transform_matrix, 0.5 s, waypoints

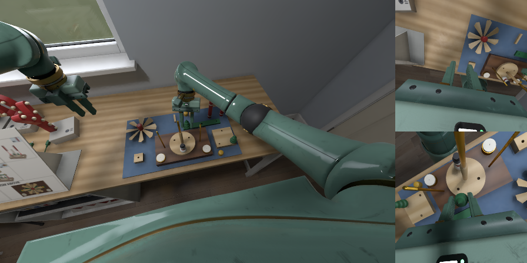R 470 -36 120, -41 12 -90, 27 96 0, 31. L 500 298 259, 0 0 -100, 0 -100 0, 26. Base. Camera 133 -14 610, 51 -11 -85, -21 -98 0
right matrix: -0.871 0.268 -0.413 0.470 0.240 0.963 0.119 -0.036 0.429 0.005 -0.903 0.120; gripper: 0.031
left matrix: 1.000 0.003 -0.001 0.500 0.003 -1.000 -0.001 0.298 -0.001 0.001 -1.000 0.259; gripper: 0.026
base: 0.000 0.000 0.000

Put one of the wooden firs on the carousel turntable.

right matrix: -0.889 -0.183 -0.419 0.444 -0.167 0.983 -0.075 0.030 0.425 0.004 -0.905 0.107; gripper: 0.000
left matrix: 1.000 0.003 -0.001 0.500 0.003 -1.000 -0.002 0.298 -0.001 0.002 -1.000 0.259
